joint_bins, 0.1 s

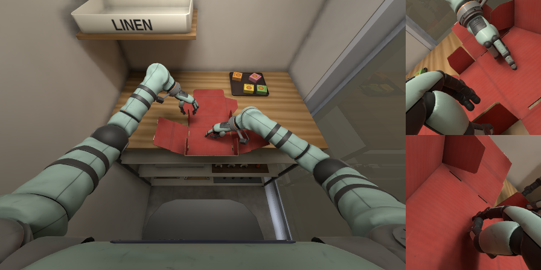R joints 39 35 -43 93 87 -66 -15, 464 -67 824, 2 9 -100, 29 95 10, 0, tips 27 66 79, 24 92 102, 5 34 53. L joints 59 17 -22 56 102 -105 -27, 557 67 895, -10 0 -100, -4 100 0, 31, tips 13 -18 105, 18 -63 106, 4 -62 106. Torso joints 275. Base. Head 0 52. Camera 113 0 1390, 54 0 -84, 0 -100 0

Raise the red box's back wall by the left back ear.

128 128 128 128 128 128 128 0 128 128 128 128 128 128 128 128 128 127 127 128 124 125 131 123 73 128 126 128 128 129 128 128 130 128 128 128 128 128 128 128
